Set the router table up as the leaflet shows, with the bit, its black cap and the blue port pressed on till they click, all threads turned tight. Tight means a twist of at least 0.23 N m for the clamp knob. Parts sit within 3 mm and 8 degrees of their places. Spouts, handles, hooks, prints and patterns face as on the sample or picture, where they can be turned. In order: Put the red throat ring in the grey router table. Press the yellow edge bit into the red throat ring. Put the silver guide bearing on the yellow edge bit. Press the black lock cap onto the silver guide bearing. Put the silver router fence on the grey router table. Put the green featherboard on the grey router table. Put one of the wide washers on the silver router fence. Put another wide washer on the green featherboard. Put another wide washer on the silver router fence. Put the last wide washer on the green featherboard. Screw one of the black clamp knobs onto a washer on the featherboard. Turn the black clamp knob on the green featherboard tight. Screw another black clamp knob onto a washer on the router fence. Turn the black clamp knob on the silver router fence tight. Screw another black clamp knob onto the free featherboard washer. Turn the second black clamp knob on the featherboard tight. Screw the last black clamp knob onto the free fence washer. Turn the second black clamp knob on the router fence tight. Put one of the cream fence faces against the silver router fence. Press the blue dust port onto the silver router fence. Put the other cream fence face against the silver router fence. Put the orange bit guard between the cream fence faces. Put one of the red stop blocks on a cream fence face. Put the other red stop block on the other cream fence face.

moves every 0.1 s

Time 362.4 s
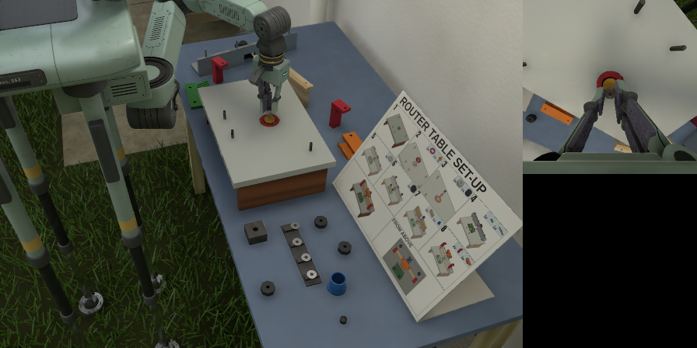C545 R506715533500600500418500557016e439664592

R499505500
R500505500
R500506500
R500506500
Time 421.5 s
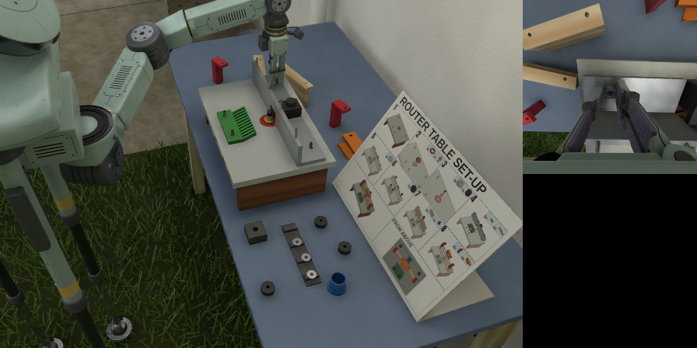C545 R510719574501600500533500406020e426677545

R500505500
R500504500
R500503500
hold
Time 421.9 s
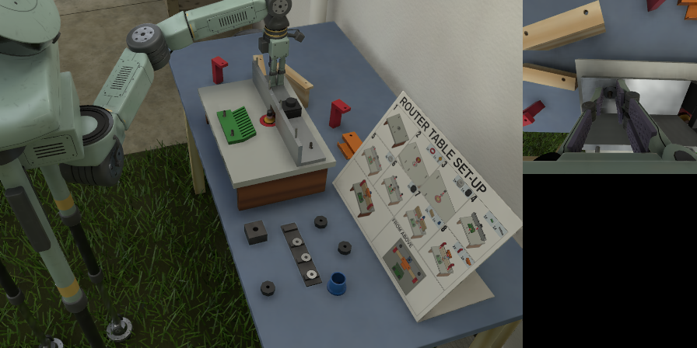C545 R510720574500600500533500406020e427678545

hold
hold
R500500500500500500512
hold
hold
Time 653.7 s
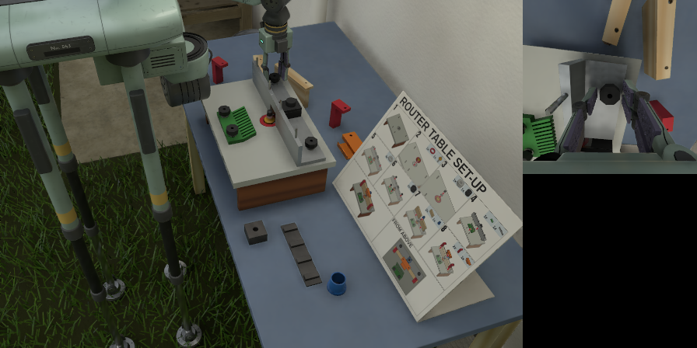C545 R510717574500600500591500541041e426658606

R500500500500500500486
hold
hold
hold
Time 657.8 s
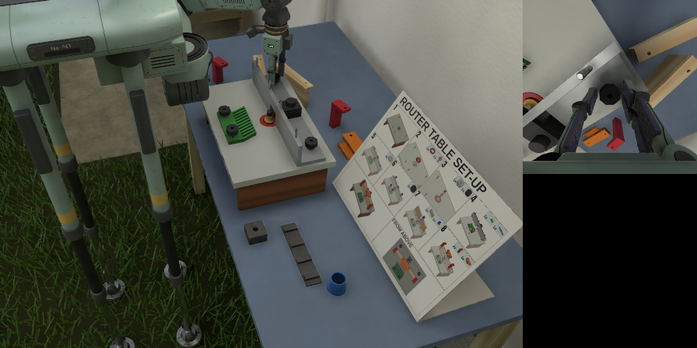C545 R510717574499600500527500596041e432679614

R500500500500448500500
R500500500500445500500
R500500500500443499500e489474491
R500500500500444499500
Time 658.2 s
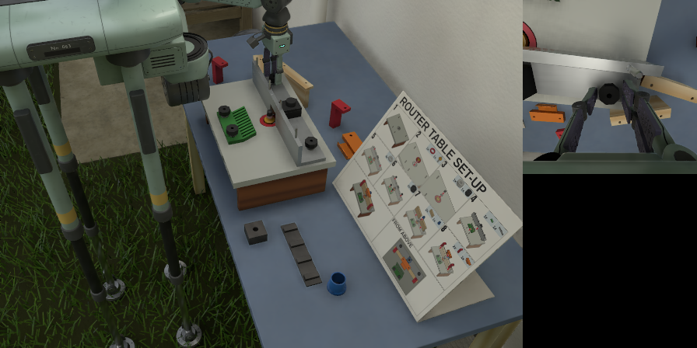C545 R510717574500600500450500587041e428668611

R500499500499444500500e491470488
R500500500499444500500e492475489
R500500500500443500500e496489495
R500500500500444500500e499503501
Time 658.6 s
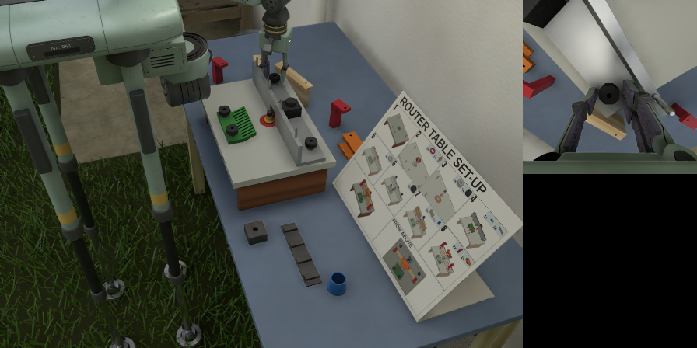C545 R510717574500600500402500521041e425659607

R501500500500444499500e500503501
R500500500500443500500e499501500
R499500500500445500500e500501500
R500500500500445500500e499498499
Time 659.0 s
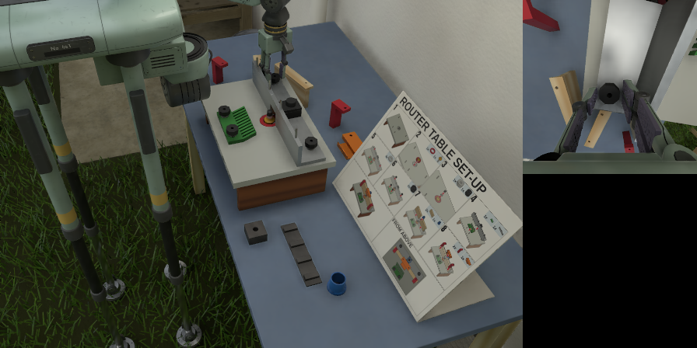C545 R510717574500600500417500444041e425660607

R500500500500443500500e500500500
R500500500500443500500e500499499
R500500500500444500500e500498499
R500500500500443500500e501500500
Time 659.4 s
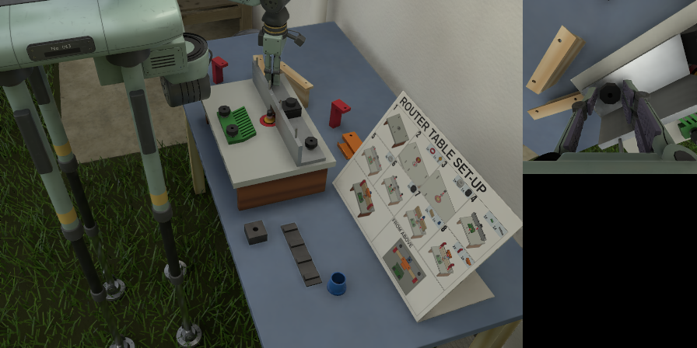C545 R510717574500600500487500401041e425659607

R500500500500444500500e500497499
R500500500500444500500e501500500
R500500500500444500500e502506503
R500500500500443500500e501502501
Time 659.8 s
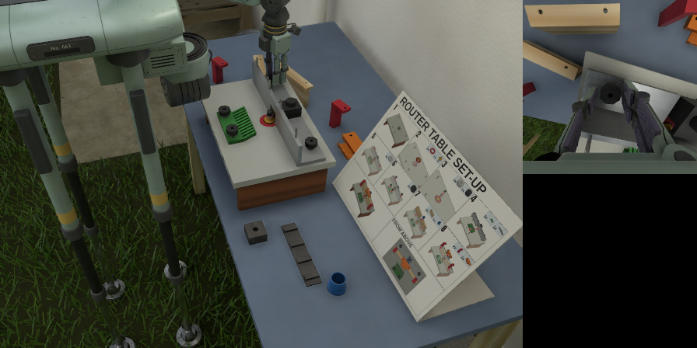C545 R510717574500600500563500423041e425660607

R500500501500443500500e501500500
R500500500500443500500e500498499
R500500500500443500500e501499500
R500500500500445500500e501501501
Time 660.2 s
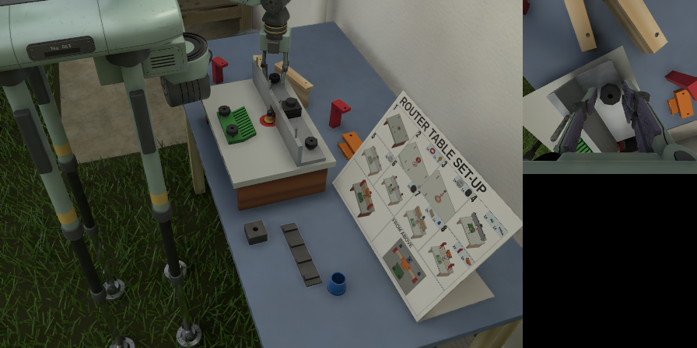C545 R510717574500600500600500496041e426659607

R500500500500456500500e501504502
R500500500500473500500
R500500500500487500500
hold
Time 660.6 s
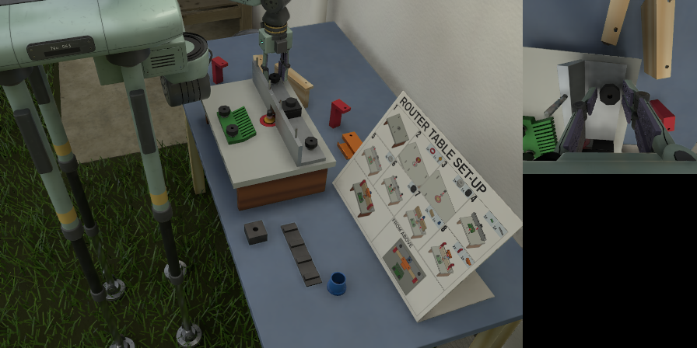C545 R510717574500600500592500540041e426659607

R500500500
hold
R500500500500500500486
hold
hold
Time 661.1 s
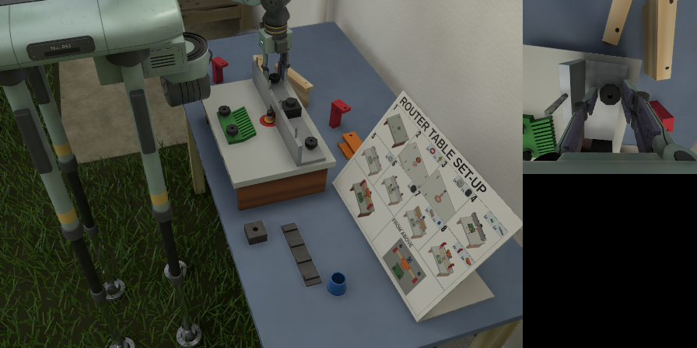C545 R510717574500600500591500541037e426659607

hold
hold
hold
R500500500500501500494
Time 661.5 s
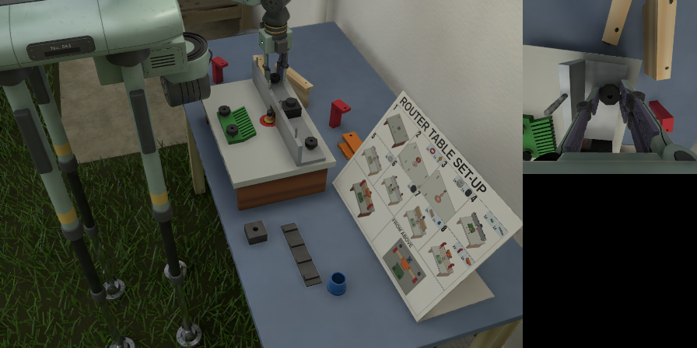C545 R510717574500600500591500541032e425659607

R500500500500517500500
R500500500500539500500
R500500500500553500500e508530512
R500500500500556500500
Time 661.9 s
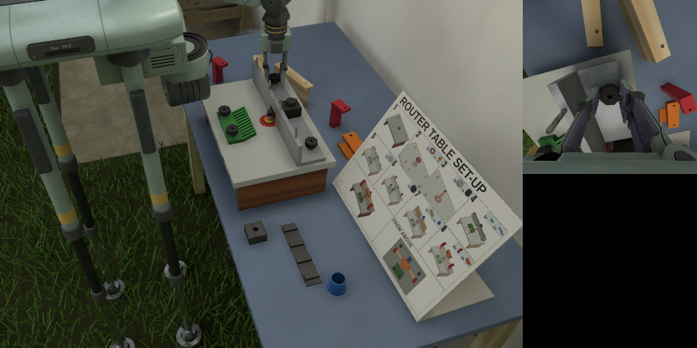C545 R510717574500600500600500495031e427666610

R499500500500556500500e505516505
R499500500500556500500e502508502
R499500500500556500500e499499499
R499500500500556501500e501502501
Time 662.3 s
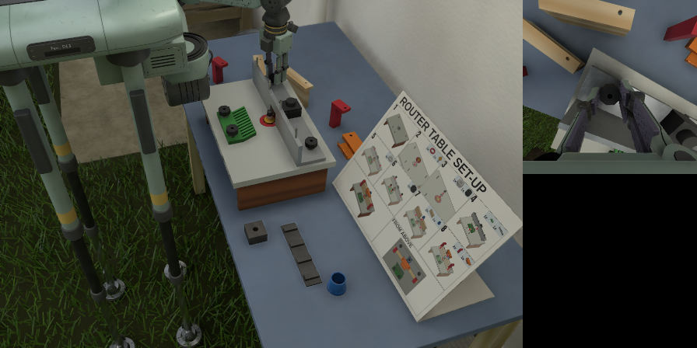C545 R510717574501600500564500423031e429671611

R499500500500556501500e501499500
R499500500500558500500e500501500
R498500500500557500500e498499499
R498500501501556500500e501503500
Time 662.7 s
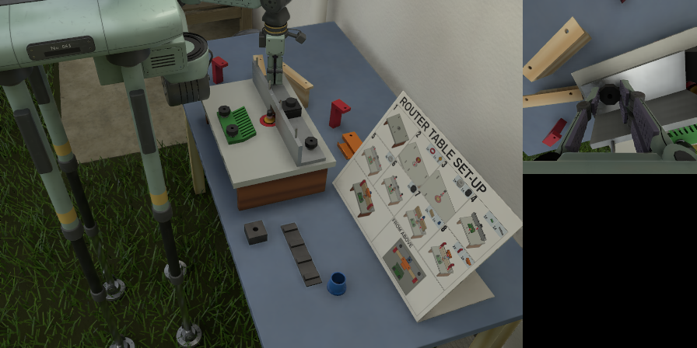C545 R510717574501600500486500401031e429671611

R499500501501556500500e500501500
R499500501501556500500e499497499
R499500501501556500500e499497499
R499500501501555500500e498494498
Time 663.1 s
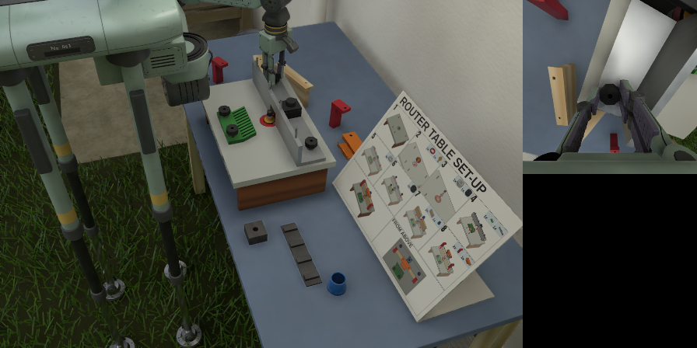C545 R510718574500600499417500444031e429672612

R499500501501556500500e500502501
R499500502501557500500e499500500
R499500502500556500500e499501500
R499500502500556500500e498498499
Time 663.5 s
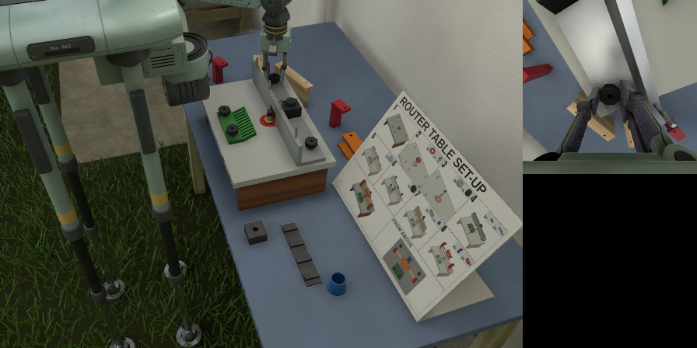C545 R510718574500600499402500522031e429672612

R500500502500557500500e498496499
R500500501500556499500e498501500
R500500501500557499500e499501500
R500500501500555500500e501503501
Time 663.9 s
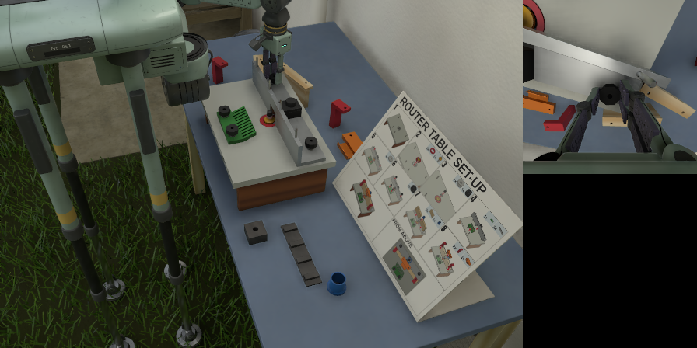C545 R510718574500600499442500581031e429672612

R500500501500556500500
R500500501500556500500e508522506
R500500501500544500500
R500500501500528500510
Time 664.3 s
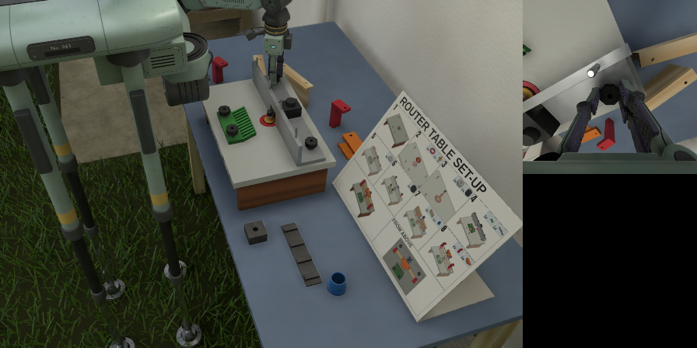C545 R510718574500600500518500598031e432679614

R500500501500513500500
R500500500500505500500
hold
R500500499500499500500
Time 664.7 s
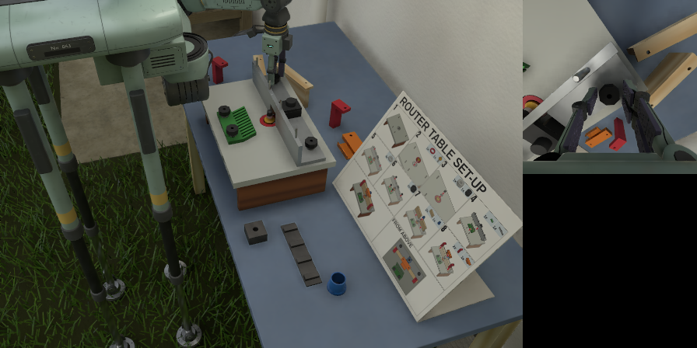C545 R510718574500600500536500593041e432680614

R500500500500484500500
R500500500500464500500
R500500500500453500500e491477494
R500500500500449500500
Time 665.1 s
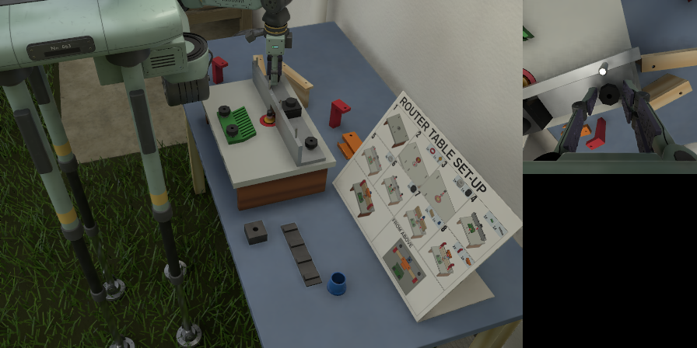C545 R510718574499600500503500600041e430675613

R500500500500448500500
R500500500500447499500e490474490
R500500500500448499500
R500500500500448500500
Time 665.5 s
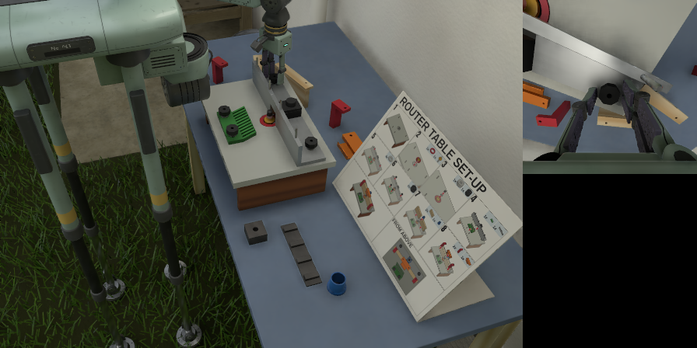C545 R510718574500600500433500575041e426664609

R500499500499449500500e496484493
R500499500500448500500e497492497
R500500500500449500500e499502501
R500501500500449500500e498502501
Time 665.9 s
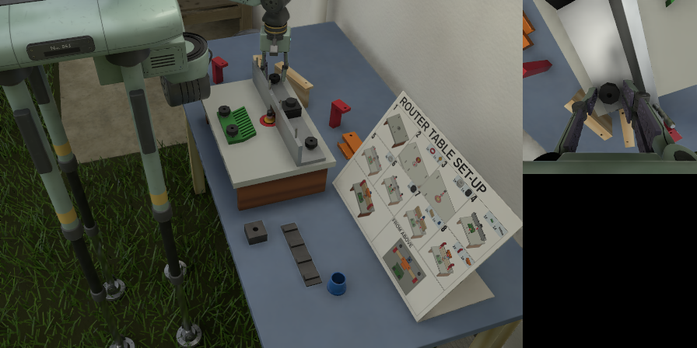C545 R510718574500600500400500499041e426659607

R500500501500449500500e500501500
R500500500500448500500e499497499
R500500500500448500500e499498499
R500500500500449500500e500503501
